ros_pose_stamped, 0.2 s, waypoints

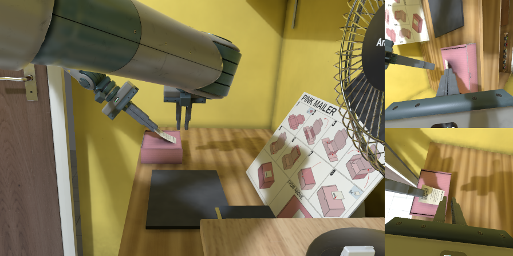R 815 112 116, 34 33 -88, 70 -72 0, 15. L 758 194 102, 54 -55 -64, -45 46 -77, 0. Base. Camera 63 -541 416, 74 60 -30, 64 -77 5
right_pose: {position: {x: 0.8153, y: 0.1121, z: 0.1162}, orientation: {x: -0.898, y: -0.367, z: -0.225, w: 0.090}}
right_gripper: {position: 0.0150}
left_pose: {position: {x: 0.7577, y: 0.1935, z: 0.1020}, orientation: {x: -0.341, y: 0.840, z: -0.391, w: 0.160}}
left_gripper: {position: 0.0003}
base: {forward: 0.0000, left: 0.0000, turn_left: 0.000}

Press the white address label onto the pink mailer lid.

right_pose: {position: {x: 0.8150, y: 0.1120, z: 0.1164}, orientation: {x: -0.898, y: -0.367, z: -0.226, w: 0.090}}
left_pose: {position: {x: 0.7506, y: 0.2010, z: 0.0790}, orientation: {x: -0.342, y: 0.839, z: -0.391, w: 0.161}}
left_gripper: {position: 0.0000}
base: {forward: -0.0001, left: -0.0001, turn_left: 0.000}
